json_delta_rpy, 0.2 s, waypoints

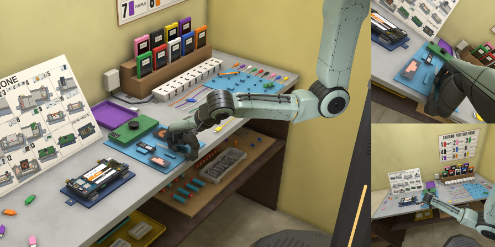R 420 249 4, 2 0 -100, 99 -14 2, 19, tips 22 29 129, 23 81 131, 8 54 76, -13 52 67. Camera -282 1248 874, 48 -70 -52, -82 -57 1

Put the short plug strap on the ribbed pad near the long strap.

{"arm": {"position": {"x": 0.2, "y": 0.2, "z": -0.1}, "grip": 0.18, "thumb": {"thumb_x": 0.0, "thumb_y": 0.9, "thumb_z": 0.0}, "index": {"index_x": -0.1, "index_y": 2.5, "index_z": 1.0}, "middle": {"middle_x": 0.0, "middle_y": 0.1, "middle_z": 0.0}, "ring": {"ring_x": 0.0, "ring_y": 0.1, "ring_z": 0.0}}}
